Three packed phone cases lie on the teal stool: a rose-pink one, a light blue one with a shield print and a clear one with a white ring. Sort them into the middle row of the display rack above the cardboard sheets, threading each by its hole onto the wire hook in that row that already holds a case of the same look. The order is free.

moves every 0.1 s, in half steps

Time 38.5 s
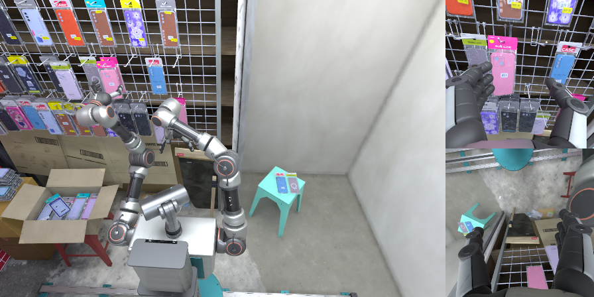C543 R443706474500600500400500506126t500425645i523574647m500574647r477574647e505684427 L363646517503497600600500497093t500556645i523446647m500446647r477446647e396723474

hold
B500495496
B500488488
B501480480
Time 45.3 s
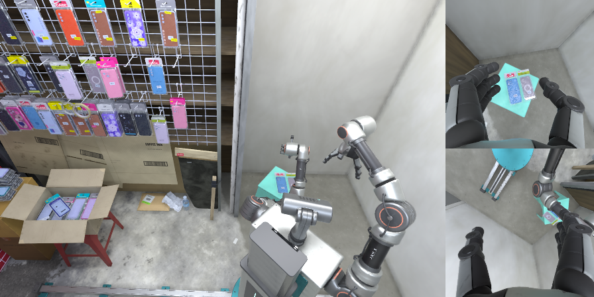C543 R638706445500600500433500574126t500425645i523574647m500574647r477574647e648684368 L617794559524572565595495470069t500544645i523457647m500457647r477457647e608815467

L502608510481490506500
L501608508481490506500
L503608508481490506500
L503608506481490506500
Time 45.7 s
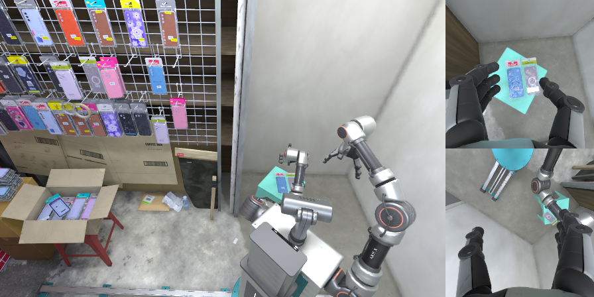C543 R637706445500600500433500574126t500425645i523574647m500574647r477574647e648684368 L617818561516582555597495478069t500544645i523457647m500457647r477457647e605822463

L501610506481490506500
L501608506481490506500
L501608504479490506500e480518504
L500608502479490506500
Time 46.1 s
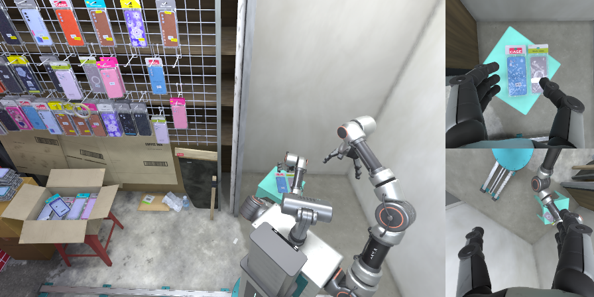C543 R638706445500600500433500574126t500425645i523574647m500574647r477574647e648684368 L617842562508590543599497486069t500544645i523457647m500457647r477457647e601826463

L498610502478490504500
L500604502480490504500
L500596502482490503500
L500574502486492503500
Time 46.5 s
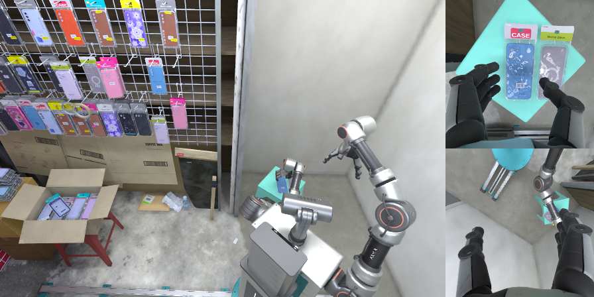C543 R638706445500600500433500574126t500425645i523574647m500574647r477574647e648684368 L617866562502596528600499495069t500544645i523457647m500457647r477457647e598828466

L502550502490494502500
L500524502
L500506500
L500500498
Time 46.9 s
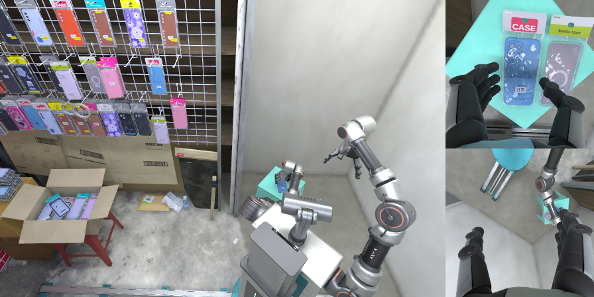C543 R638706445500600500433500574126t500425645i523574647m500574647r477574647e648684368 L617873562501597524600500497069t500544645i523457647m500457647r477457647e597828468

hold
hold
L501506504492500501500
L501510506484500501500
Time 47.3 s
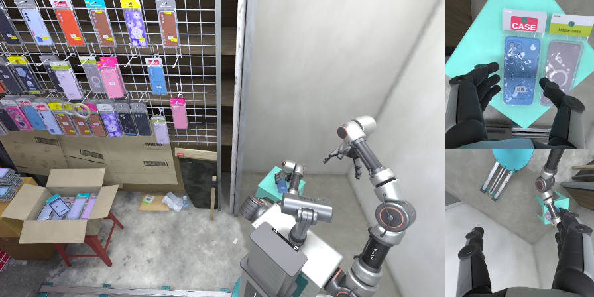C543 R638706445500600500433500574126t500425645i523574647m500574647r477574647e648684368 L617873562500598522600500497069t500544645i523457647m500457647r477457647e597827469

L501514508478502500500
L501518508474502501500
L501520506476500500500
L501520504484500501500
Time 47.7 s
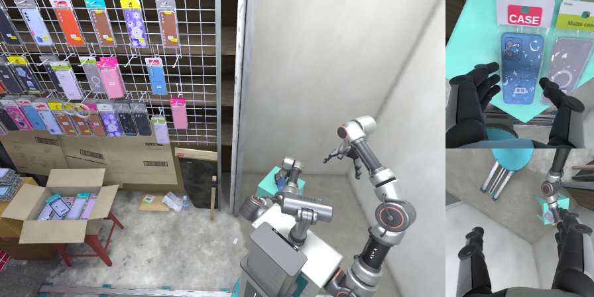C543 R638706445500600500433500574126t500425645i523574647m500574647r477574647e648684368 L617877564500600504600500497069t500544645i523457647m500457647r477457647e595819480

L500522502492500499500
L496522503496498499500
L484512503498492500500
L468504502500486500500
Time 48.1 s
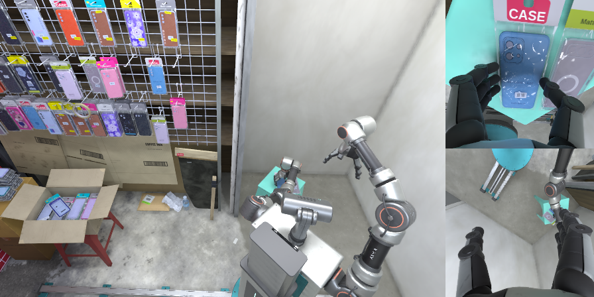C543 R638706445500600500433500574126t500425645i523574647m500574647r477574647e648684368 L616881564500600500600500499070t500545645i523457647m500457647r477457647e593817484

L452502503502482500500
L444502506500478500500
L442502507500476500500
L440502505500478502500
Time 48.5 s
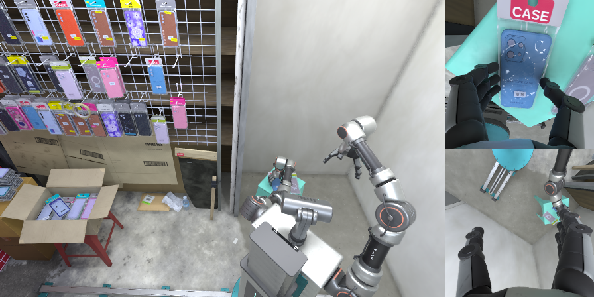C543 R637706445500600500433500574126t500425645i523574647m500574647r477574647e648684368 L605881565501600500599499515070t500545645i523457647m500457647r477457647e591822482

L442500505500478502500
L442502505498476502500
L442502505498476500500
L442502507500476500500
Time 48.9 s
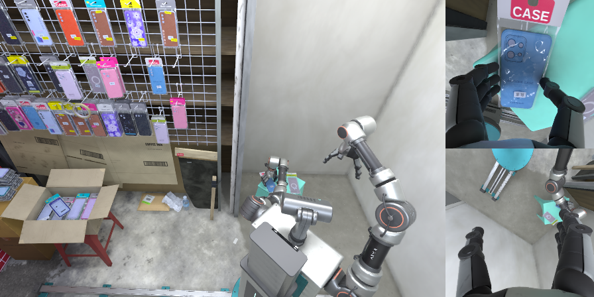C543 R638706445500600500433500574126t500425645i523574647m500574647r477574647e648684368 L592881566500600500595500532070t500545645i523457647m500457647r477457647e587825482

L442502507500476502500
L444502504500478502500
L454500503500482500500
L466500502498486500500
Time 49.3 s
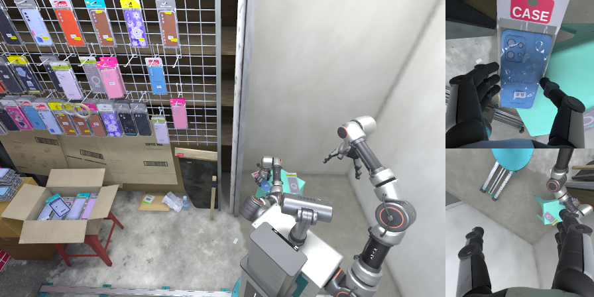C543 R637706445500600500433500574126t500425645i523574647m500574647r477574647e648684368 L580881567501600500588499548070t500545645i523457647m500457647r477457647e584827483

L482502503
L494502501500498502500t500500501
hold
hold
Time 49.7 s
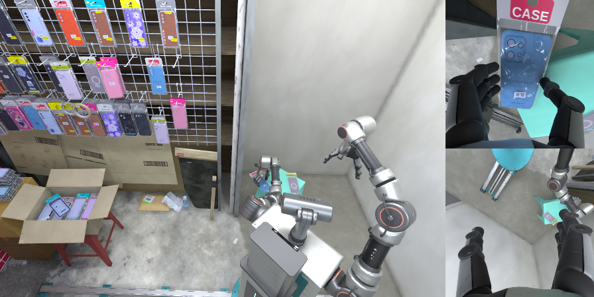C543 R638706444500600500433500574126t500425645i523574647m500574647r477574647e648684368 L578881567500600500586500551071t500546645i523457647m500457647r477457647e583827484

L500496502t500499500
L500490502t500502500i500496500m500496500r500497500
L496490509500506500500t500509500i500491500m500490500r500491500
L490494520500510500500t500514500i500486500m500486500r500486500
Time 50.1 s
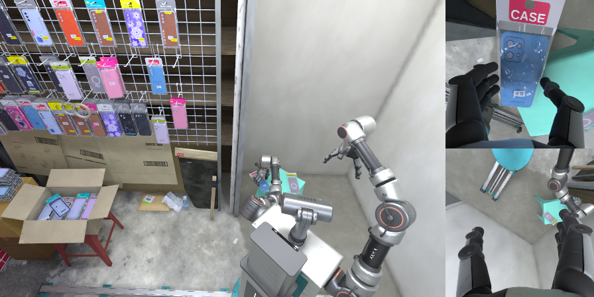C543 R638706445500600500433500574126t500425645i523574647m500574647r477574647e648684368 L577880568500600500587500549076t500547645i523454647m500454647r477454647e583827485

L483498532500508500500i500489500
L483500540
L481504540t500503499
L482508536
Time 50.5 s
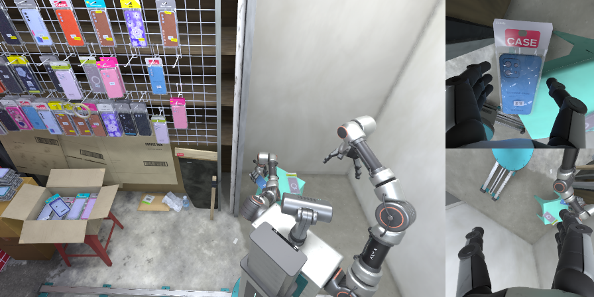C543 R638706445500600500433500574126t500425645i523574647m500574647r477574647e648684368 L573880576500600500589500546097t500558645i523443647m500443647r477443647e578822492

L491514526499500504500
L497520515496500509500
L497520505
L498514502
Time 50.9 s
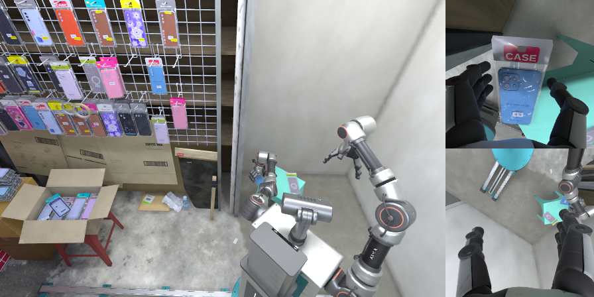C543 R638706445500600500433500574126t500425645i523574647m500574647r477574647e648684368 L572884580495600497589505546098t500558645i523443647m500443647r477443647e574818498

hold
hold
Lt500495500i500502500m500503500r500503500
Lt500493500i500505500m500505500r500505500
Lt500494500
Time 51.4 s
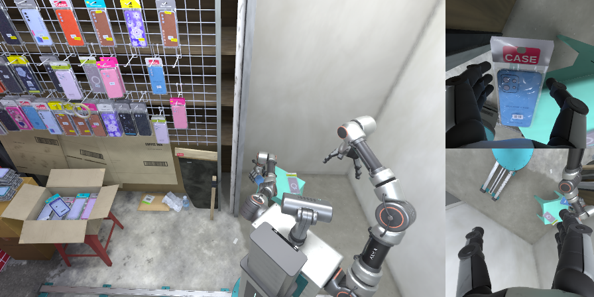C543 R638706445500600500433500574126t500425645i523574647m500574647r477574647e648684368 L572885580496600498589505546092t500555645i523445647m500445647r477445647e574818498

Lt500497500i500505500m500505500r500505500
Li500505500m500505500r500505500
Lt500499500i500505500m500505500r500505500
Lt500503500i500505500m500505500r500505500
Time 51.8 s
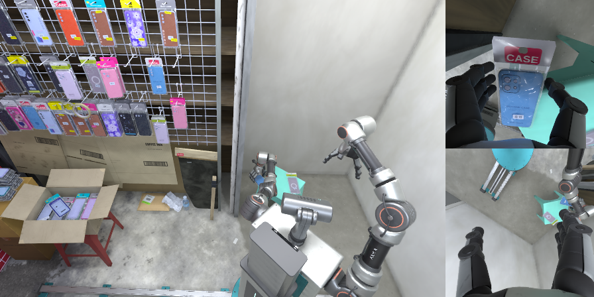C543 R638706445500600500433500574126t500425645i523574647m500574647r477574647e648684368 L572885580496600498589505546086t500553645i523450647m500450647r477450647e574818498

Lt500501500i500501500m500501500r500501500
Lt500494500i500501500m500501500r500502500
Lt500487500i500503500m500503500r500503500
Lt500484500i500506500m500505500r500506500
